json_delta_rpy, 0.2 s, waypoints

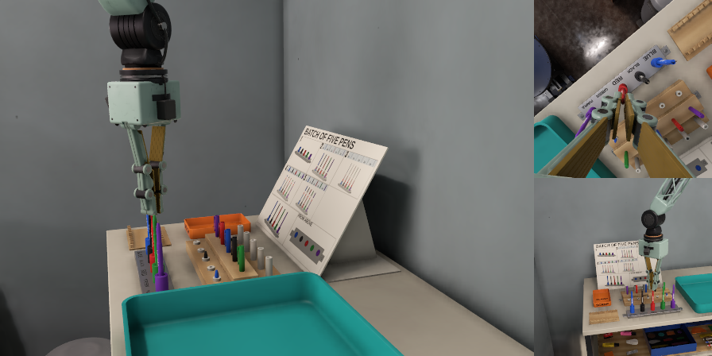R 576 -499 960, 0 0 -100, 70 -72 0, 7. Camera -449 -431 1223, 94 -28 -21, -29 -96 -1

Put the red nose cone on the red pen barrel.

{"arm": {"position": {"x": 0.1, "y": 0.0, "z": -0.5}, "rotation": {"roll": 0.0, "pitch": 0.0, "yaw": -19.4}}}
